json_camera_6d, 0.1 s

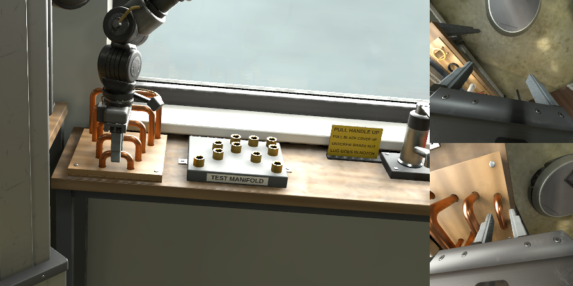R -219 22 1490, -9 91 41, 1 41 -91, 32. L -581 -122 1105, -9 91 41, -68 25 -69, 110. Camera 1445, 9 -91 -41
{"right": {"position": [-0.219, 0.022, 1.490], "rotation": [0.996, 0.076, 0.050, 0.015, 0.413, -0.911], "gripper": 0.032}, "left": {"position": [-0.581, -0.122, 1.105], "rotation": [0.731, 0.341, -0.591, -0.677, 0.247, -0.694], "gripper": 0.110}}

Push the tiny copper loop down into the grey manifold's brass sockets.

{"right": {"position": [-0.219, 0.022, 1.490], "rotation": [0.996, 0.078, 0.052, 0.014, 0.419, -0.908], "gripper": 0.002}, "left": {"position": [-0.581, -0.122, 1.105], "rotation": [0.731, 0.341, -0.591, -0.676, 0.247, -0.695], "gripper": 0.110}}
